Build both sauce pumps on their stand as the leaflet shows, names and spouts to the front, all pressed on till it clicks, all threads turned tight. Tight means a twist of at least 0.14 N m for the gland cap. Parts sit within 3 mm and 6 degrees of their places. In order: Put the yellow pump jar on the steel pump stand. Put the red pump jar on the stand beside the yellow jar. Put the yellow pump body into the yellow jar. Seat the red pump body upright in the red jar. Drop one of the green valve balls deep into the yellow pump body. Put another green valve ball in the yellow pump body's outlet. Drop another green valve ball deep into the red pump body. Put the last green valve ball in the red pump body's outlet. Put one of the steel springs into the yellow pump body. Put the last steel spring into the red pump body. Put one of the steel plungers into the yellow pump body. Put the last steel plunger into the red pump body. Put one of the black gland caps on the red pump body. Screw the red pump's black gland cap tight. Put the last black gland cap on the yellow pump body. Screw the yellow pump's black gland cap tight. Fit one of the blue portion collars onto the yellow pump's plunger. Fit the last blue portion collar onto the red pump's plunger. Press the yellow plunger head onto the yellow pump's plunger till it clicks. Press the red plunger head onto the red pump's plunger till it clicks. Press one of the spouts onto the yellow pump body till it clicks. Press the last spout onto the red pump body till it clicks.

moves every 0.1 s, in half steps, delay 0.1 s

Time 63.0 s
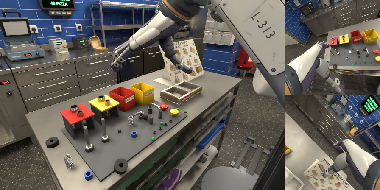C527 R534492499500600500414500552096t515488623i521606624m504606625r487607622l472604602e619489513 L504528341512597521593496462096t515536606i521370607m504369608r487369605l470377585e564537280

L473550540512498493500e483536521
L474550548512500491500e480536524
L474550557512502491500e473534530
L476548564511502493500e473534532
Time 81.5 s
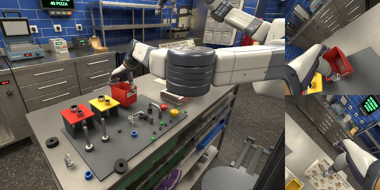C527 R533492499500600500414500552096t515488623i521606624m504606625r487607622l472604602e619489513 L478574426499600500578500438096t516512623i521392623m504394624r487395621l472398604e524523332

L622470540500508500500e498480509
L636482543500508500500e496486518
L636482544499508498500t498480504m501504501
L638480544499510498500
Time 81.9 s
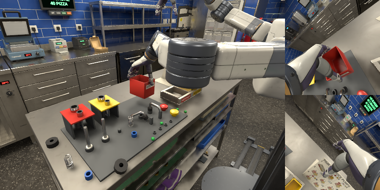C527 R534492499500600500414500552096t515488623i521606624m504606625r487607622l472604602e619490513 L502568434499600500575501434096t516512623i521392623m504394624r487395621l472398604e524519333

L636478544499510498500
L634480543498508501500
L632484544500508500500e493478576
L614492538499508498500e497482575
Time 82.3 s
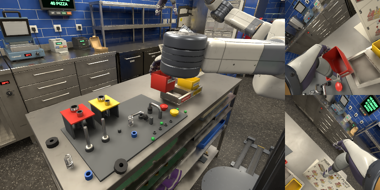C527 R534492499500600500414500552096t515488623i521606624m504606625r487607622l472604602e619490513 L530564442499600500571501430096t515512623i521392623m504394624r487394621l472398604e522517343

L593504529499506498500
L558524518499504498500
L531538508
L509530502
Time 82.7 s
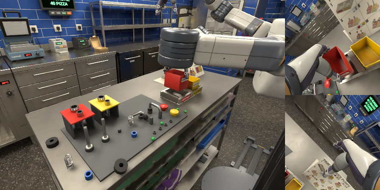C527 R534492499500600500414500552096t515488623i521606624m504606625r487607622l472604602e619489513 L547568448500600500568500427096t515512623i521392623m504394624r487394621l472398604e522517357

hold
L500502500t499481504i500511504
hold
hold
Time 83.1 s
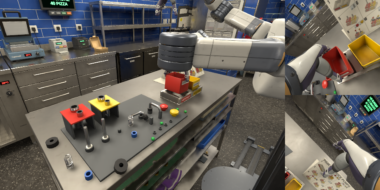C527 R534492499500600500414500552096t515488623i521606624m504606625r487607622l472604602e619489513 L547569448500600500568500427096t515512623i521391623m504394624r487395621l472398604e522518357

hold
hold
hold
L500500500504500499500
L498500499512500497500
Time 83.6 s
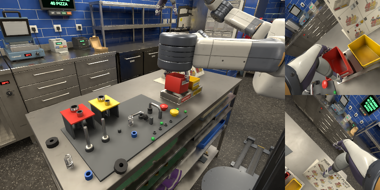C527 R534492499500600500414500552096t515488623i521606624m504606625r487607622l472604602e619489513 L547570448500600500568500427096t515512623i521391623m504394625r487395621l472398604e522518357

L499504496514500498500
L502508493513500503500
L505510495510500506500
L504510499
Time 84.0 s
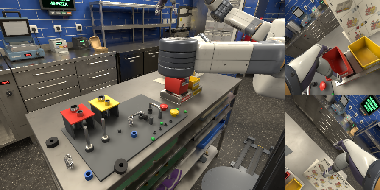C527 R534492499500600500414500552096t515488623i521606624m504606625r487607622l472604602e619489513 L547571447500600509568507427096t515512623i521391623m504394625r487395621l472398604e522521353

L502510499
L502508499t499482504i499513504m500504501
L503506497
L505504495
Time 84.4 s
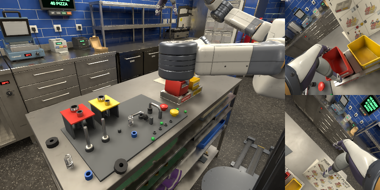C527 R534492499500600500414500552096t515488623i521606624m504606625r487607622l472604602e619489513 L547573447499599510568508427096t515513623i521391623m504394625r487395622l472398604e522523353

L503504495498500499500
L498504501494500493500
L495506505492500492500
L494506508491500490500
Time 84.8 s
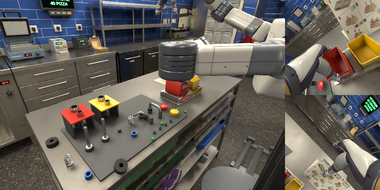C527 R534492499500600500414500552096t515488623i521606624m504606625r487607622l472604602e619489513 L548574447501600508569505427096t515513623i521391623m504394625r487395622l472398604e522523352

L496508507492500492500
L495508505492500494500e499490511
L495508505495500495500
L497504503
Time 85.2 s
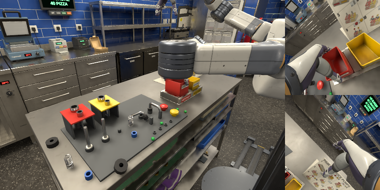C527 R534492499500600500414500552096t515488623i521606624m504606625r487607622l472604602e619490513 L547576448507600502569497427096t515513623i521392623m504394625r487395622l472398604e522522355

hold
hold
L500512500t500482504i499512503
L500522500
L500528500
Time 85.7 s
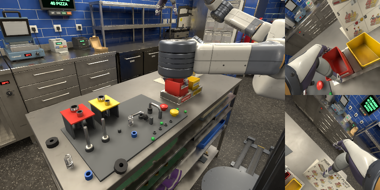C527 R534492499500600500414500552096t515488623i521606624m504606625r487607622l472604602e619490513 L547577448507600502569496427096t515513623i521393623m504395625r487395622l472398604e522523355

L498524501
L500516500
L498510499t500486503i499507502m500503500r500504501
Lt499495501i500502501m500501500r500501500
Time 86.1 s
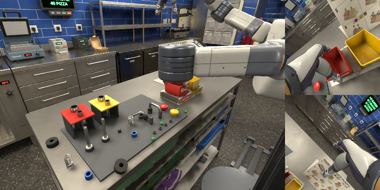C527 R534492499500600500414500552096t515488623i521606624m504606625r487607622l472604602e619490513 L547580448507600502569497427096t516513623i521394623m504395625r488395622l472398604e522525355

L496508499498500499500t500501499i500499499m500498500r500499500l500499499
L498508499t499503498i500497498m500496499r500496499
Lt499505497i500495497m500494498r500494498l501497498
Lt499508495i500491495m500491495r500490495l500491494
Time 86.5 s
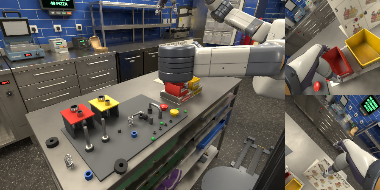C527 R534492499500600500414500552096t515488623i521606624m504606625r487607622l472604602e619490513 L546582448507600502569496427096t516516621i521391622m504392624r487393621l472397603e522526355

Li500495497l500491494
Lt500503498
Lt501500500l500497498
Lt500499501
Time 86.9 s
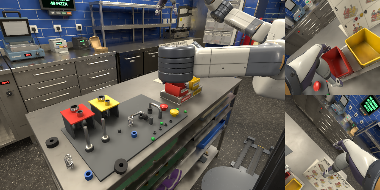C527 R534492499500600500414500552096t515488623i521606624m504606625r487607622l472604602e619490513 L546582448507600501569496427096t515523617i521385618m504385620r487384617l472388597e522526355

Lt501500500
Lt499500500
hold
hold
L500478500
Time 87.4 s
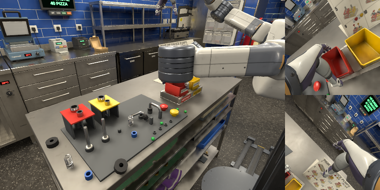C527 R534492499500600500414500552096t515488623i521606624m504606625r487607622l472604602e619490513 L546582448507600501569496427096t515522618i521385618m504384620r487384616l472387596e522526355

L500458500
L500448500
L500456500
L500472500
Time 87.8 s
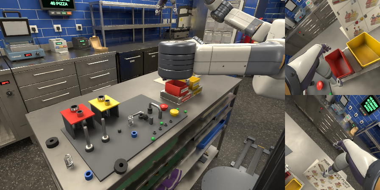C527 R534492499500600500414500552096t515488623i521606624m504606625r487607622l472604602e619490513 L546575448507600501569496427096t514522618i521385618m504384620r487384616l472387596e522522355

L500490500
hold
hold
hold
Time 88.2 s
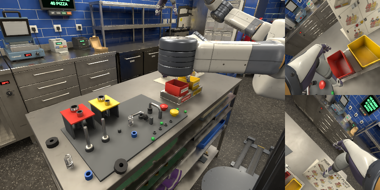C527 R534492499500600500414500552096t515488623i521606624m504606625r487607622l472604602e619490513 L546572448507600501569496427096t514522618i521385618m504384620r487384616l472387596e522521355

Lt501499500i500501501r500501500
Lt501497503i501504504m501503502r500523503l501508505
Lt500493505i502507505m502506504r501560490l503538511
Lt500492505i502508505m502508505r502570461l506567492
Lm501507504r502546451l506562463
Lr502516462l506533457
